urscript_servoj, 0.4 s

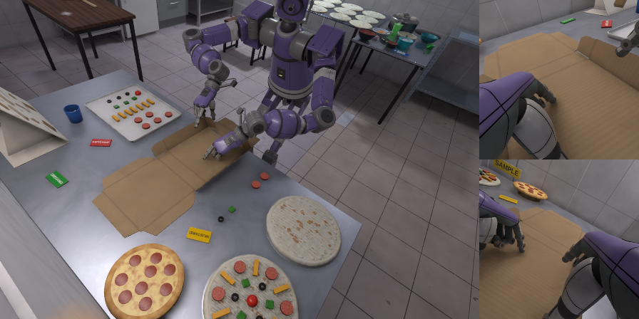R joints 101 38 -83 112 32 -68 80, 570 -38 78, 18 19 -97, 98 6 20, 70, tips 15 -11 123, 15 105 124, 6 44 74, -10 40 66. L joints 81 34 -55 84 58 -55 35, 621 78 13, -8 -37 -92, -98 20 0, 72, tips 15 13 122, 15 -104 124, 6 -43 74, -10 -40 66. Torso joints 407. Base. Camera 1192 542 759, -59 -36 -72, -62 77 12
servoj([1.7599, 0.6645, -1.4528, 1.9516, 0.5513, -1.1823, 1.4029]) # right
rq_move(68) # right
set_thumb([0.015, -0.011, 0.123]) # right
set_index([0.015, 0.105, 0.124]) # right
set_middle([0.006, 0.044, 0.074]) # right
set_ring([-0.010, 0.040, 0.066]) # right
servoj([1.4126, 0.5865, -0.9634, 1.4630, 1.0151, -0.9603, 0.6106]) # left
rq_move(65) # left
set_thumb([0.015, 0.013, 0.122]) # left
set_index([0.015, -0.104, 0.124]) # left
set_middle([0.006, -0.043, 0.074]) # left
set_ring([-0.010, -0.040, 0.066]) # left
set_torso([0.407])
set_base([0.000, 0.000, 0.0000])

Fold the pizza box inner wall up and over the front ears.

servoj([1.8089, 0.6841, -1.4413, 2.0082, 0.6082, -1.2308, 1.4050]) # right
rq_move(64) # right
set_thumb([0.015, -0.012, 0.123]) # right
servoj([1.4041, 0.5757, -0.9756, 1.4369, 1.0199, -0.9635, 0.5996]) # left
rq_move(104) # left
set_thumb([0.012, 0.008, 0.122]) # left
set_index([0.014, -0.091, 0.127]) # left
set_ring([-0.010, -0.040, 0.065]) # left
set_base([0.000, 0.000, 0.0005])
